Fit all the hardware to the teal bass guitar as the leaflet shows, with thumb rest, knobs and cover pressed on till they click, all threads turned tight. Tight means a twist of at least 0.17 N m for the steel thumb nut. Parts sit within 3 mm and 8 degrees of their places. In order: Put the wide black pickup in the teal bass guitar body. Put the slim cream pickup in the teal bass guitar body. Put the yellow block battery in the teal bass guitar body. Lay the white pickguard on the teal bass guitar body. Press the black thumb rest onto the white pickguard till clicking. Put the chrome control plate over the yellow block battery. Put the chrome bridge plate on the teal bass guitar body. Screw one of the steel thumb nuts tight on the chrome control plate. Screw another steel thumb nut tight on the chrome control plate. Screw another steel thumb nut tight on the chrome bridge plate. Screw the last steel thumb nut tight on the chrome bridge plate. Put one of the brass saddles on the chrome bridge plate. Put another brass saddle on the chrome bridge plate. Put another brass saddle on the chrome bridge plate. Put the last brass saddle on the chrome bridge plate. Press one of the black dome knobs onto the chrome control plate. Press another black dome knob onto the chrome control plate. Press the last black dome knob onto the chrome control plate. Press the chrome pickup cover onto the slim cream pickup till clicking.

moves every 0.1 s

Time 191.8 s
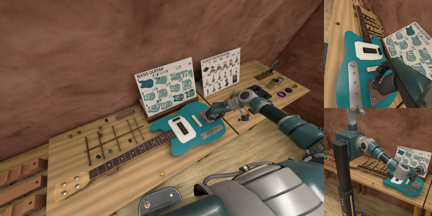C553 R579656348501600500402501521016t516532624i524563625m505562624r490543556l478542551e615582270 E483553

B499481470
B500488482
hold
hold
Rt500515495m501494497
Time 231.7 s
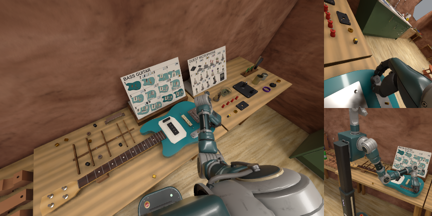C553 R584673349500600500595500470032t516523625i524569625m506571626r490540566l478539559e551632274 E483553

R500499498501462500500i500495500m500493500
R499499497500467500500m500488500
R499499497500479500500i500495500m500494499
R499500497500491500500t492502499i500495500m500498499
Rt491508498i499497499m500495497
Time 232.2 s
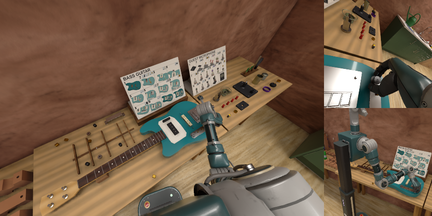C553 R583672350500600500599500516027t524522625i524562626m506566626r490540566l478539559e561633262 E483553

R499500496t492517496i499495498m500490496r500500497l501500498
R500500496500506500500t494526493i498492497m499486495
R500500496499516500500t494526492i499492497m499485494r500500497l501501497
R500500496499522500500r500500497
R499500496499525500500t497518494i499493498m499483494r500500497l501500498
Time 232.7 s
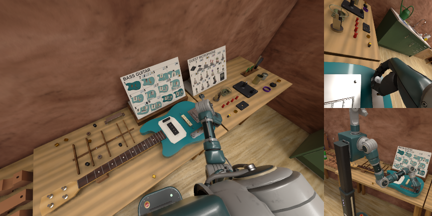C553 R584672350500600500600500497015t521532623i523557624m507566626r490540563l479540556e556633266 E483553

R499500495499526500500m499483493r500500497l500500498
R498500494499527500500m499482493r500500497l500500498
R498501494499526500500m498481492l500500498
R498501494499525501500i499497499r500501497l500501498
R497501494499518501500
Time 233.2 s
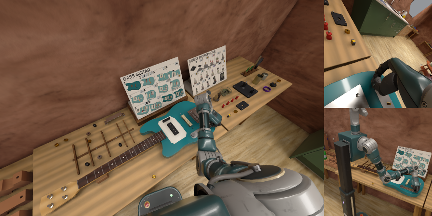C553 R584672349501600501590499457012t520533623i523554623m507567627r490540559l479540553e548630278 E483553

R497501495499509501500t500518493i500499499l500501498
Rt499518494i499497499m499482493r500501499
hold
R496501495t499516494i499497499m499484494
Rt500508498i500499499m499493498
Rt500499500i500500499m499500500r500499500
Ri500501500m500501500
Rt500498500i500501500m500502500
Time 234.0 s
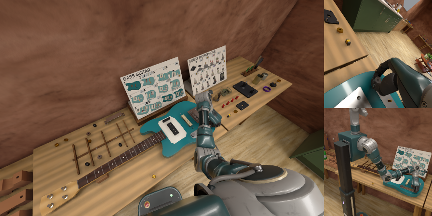C553 R584672349501600500585499447016t519531623i523556623m507568627r490541557l478541551e547629280 E483553

Rt499498500i500502500m500503500
Rt499496500i500503500m500505500
Rt498494500i500510501m499503499r500499502l501498502
Rt497495501i500512502m499500499r500499506l500498505
Rt497498501i499511502m499498499r500500505l500499504
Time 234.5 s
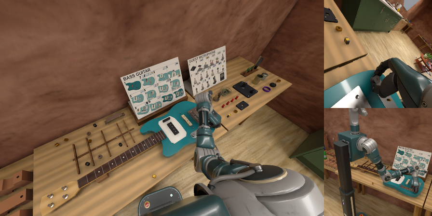C553 R584673349500600500584500446031t516524624i524568625m506572626r490540561l478539554e547629280 E483553

Ri500506501m500498499r500500504l500500503
R501496500500489500500i501500500m500498499e510503491
R501490499501473500500i500498500r500500502l500500502e519508476
R501488498501458500500i500498500r500500502e528510462
R501488497501448500500l500500502e537507455
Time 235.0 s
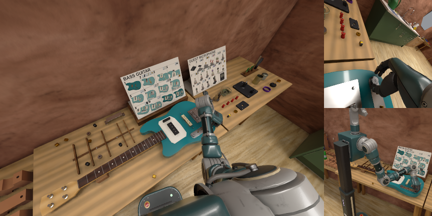C553 R584669349500600500599500489030t515525624i524570626m506570625r490540564l478540557e554632271 E483553

R500492498500449500500r500500502e540502457
R499496499500456500500l501500502e537496464
R499491500501471501500
R499481499501488501500
R499474499
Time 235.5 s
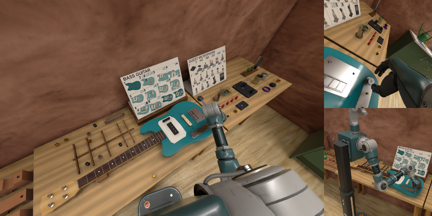C553 R583663349500600500590500543030t515525624i524569626m506570625r491540566l479540559e569631257 E483553

R500473499
R500480499
hold
hold
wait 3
R499499499
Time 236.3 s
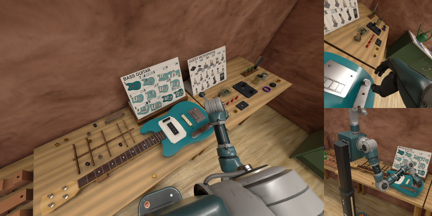C553 R584656349500600500590500543030t515525624i524569626m506570625r491540566l479540559e570631258 E483553

R498499500
hold
hold
hold
B501501502
B504505513
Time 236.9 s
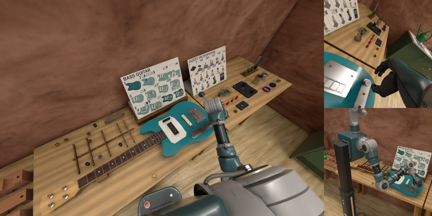C553 R583656350500600500590500543030t515525624i524569626m506570625r491540566l479540559e570631259 E483553

B510511531
B516517549
B520521559
B520522562
B519521557
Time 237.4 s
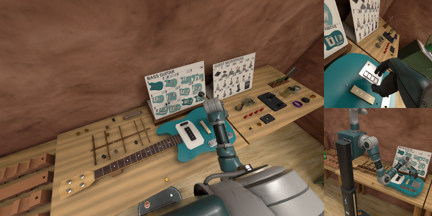C553 R583656349500600500590500543030t515525624i524569626m506570625r491540566l479540559e570631258 E483553

B515516546
B509510528
B502503510
hold
hold
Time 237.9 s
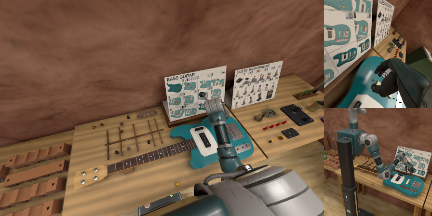C553 R584656349500600500590500543030t515525624i524569626m506570625r491540566l479540559e571631258 E483553

hold
hold
hold
hold
hold
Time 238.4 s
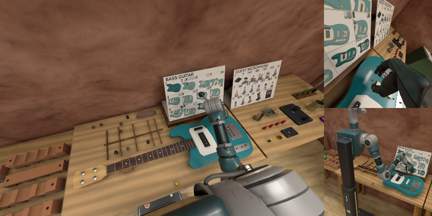C553 R583656350500600500590500543030t515525624i524569626m506570625r491540566l479540559e570631259 E483553

R491499495500497500500
R480500492500493500500t500497500i500502500m500502500
R465500487500488500500t500496500i500504500m500504500
R454500484500484500500t500496500
R445501483500481500500e496503483
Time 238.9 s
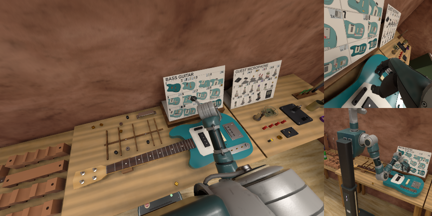C553 R570657345500600499582500557037t515521625i524573626m506573625r491540566l479540559e568632253 E483553

R441502483500480500500e497502485
R440503485500479500500e495502489
R439503487500478500500e493503494
R438503489500478500500e491503499
R438503491500478501500e490503503
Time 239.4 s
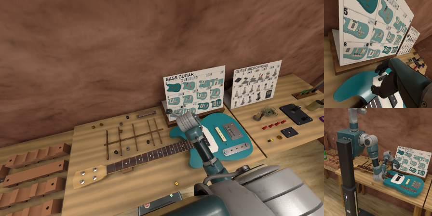C553 R538659338501600499554500584038t515520624i524573626m506573625r491540566l479540559e564634249 E483553

R438504494500478501500e488503508
R437504497500478501500e486503512
R437504499500478501500
R438504501500478500500
R438504503500477500500
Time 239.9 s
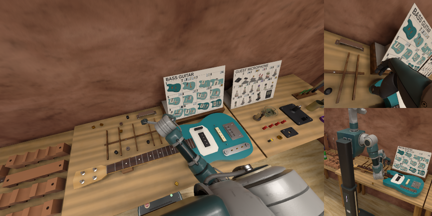C553 R508661337501600499520501598038t515520624i524573626m506573625r491540566l479540559e555636255 E483553

R438503505500477501500e486497531
R438503508500478501500e488493538
R440504511501478501500e487490543
R439505512500478501500e484487544
R440506514500478501500e482483547
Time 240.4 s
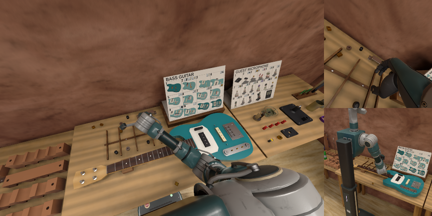C553 R472664342502600499474501597038t515520624i524573626m506573625r491540566l479540559e546632275 E483553

R442507517500479501500e475482542
R444510519500479501500e467482534
R444513520500480501500
R446516522500480501500
R451521521500482502500
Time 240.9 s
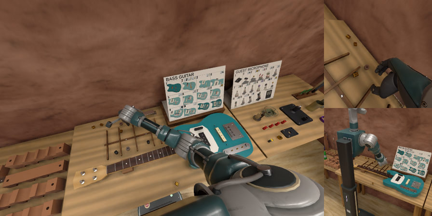C553 R442671352502600499439502579038t515520624i524573626m506573625r491540566l479540559e528621293 E483553

R459524519501485502500e458474519
R474524512501491501500e470477516
R489519507501496501500e482484511
R498511502e492493504
R500503500e497497501
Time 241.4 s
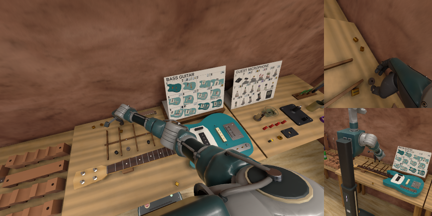C553 R430682358501600499427501569038t515520624i524573626m506574625r491540566l479540559e515612299 E483553

hold
hold
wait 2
R501500499
hold
hold
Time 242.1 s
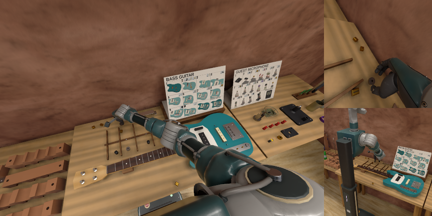C553 R430682359500600500428501569038t515520624i524573626m506574625r491540566l479540559e515612300 E483553

hold
R501507497
R501514495t500504500i500497500m500497500e496496502
R501514496t500510500i500491500m500491500e495494504
R500509499t500513500i500487500m500488500e494495503
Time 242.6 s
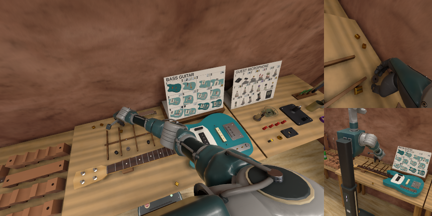C553 R430688358500600499428501569026t515526625i524568626m506568626r491540566l479540559e514611300 E483553

R500505499t500503499i500498499m500499499
Rt501507498i499496499m500497499r500500499l500500499
Rt501514496i499494498m500495498r500500497l500500497
Rt502518495i499491498m500491497
Rt501516495i499491497r500500497l501500497
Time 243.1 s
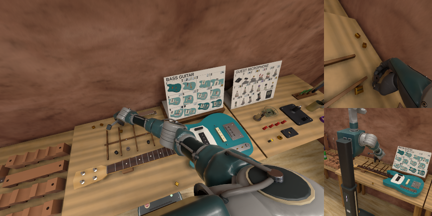C553 R430688358500600499428501569017t515532624i524564625m506564625r491540564l479540557e513611300 E483553

Rt501516495i499490497m499492497r500500497
R500498498t501512497i499492498m499494498l500500498
R499493499t501511497i499493498m500495498r500500497l500500498e502496505
R499487499l500500498e506493510
R500479499r499500497l500501498
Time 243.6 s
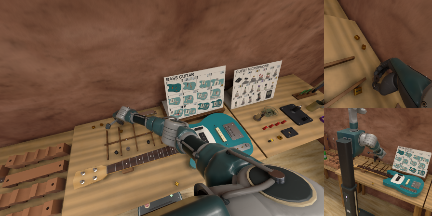C553 R430685358500600500428501569017t515531624i524564625m506564625r491540559l479540553e515610302 E483553

R501474499
R500466499
R499460499r500501499l500501498
R499458499
R499461499
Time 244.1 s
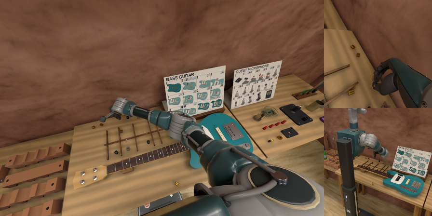C553 R430665358500600500428500569017t515531624i524564625m506564625r490540557l478541551e522607307 E483553

R499469499r500502499
R499479499
R499489499
hold
hold
